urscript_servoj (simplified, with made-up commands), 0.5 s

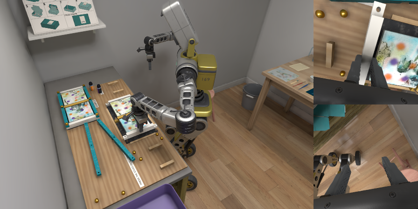R joints 74 79 -71 128 -91 94 39, 329 -310 133, 0 0 -100, 17 -99 0, 66. L joints 67 93 -73 131 -93 84 73, 292 357 105, 0 0 -100, 57 -82 1, 19. Torso joints 403. Base. Camera 100 1150 944, 9 -77 -63, -99 -11 -1
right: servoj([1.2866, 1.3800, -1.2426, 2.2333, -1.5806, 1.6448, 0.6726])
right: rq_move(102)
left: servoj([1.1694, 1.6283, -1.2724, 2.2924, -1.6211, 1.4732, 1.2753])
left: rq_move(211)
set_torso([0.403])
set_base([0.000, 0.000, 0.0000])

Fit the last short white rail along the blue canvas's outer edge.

left: servoj([1.1261, 1.5699, -1.2986, 2.3262, -1.6882, 1.4390, 1.3690])
left: rq_move(255)
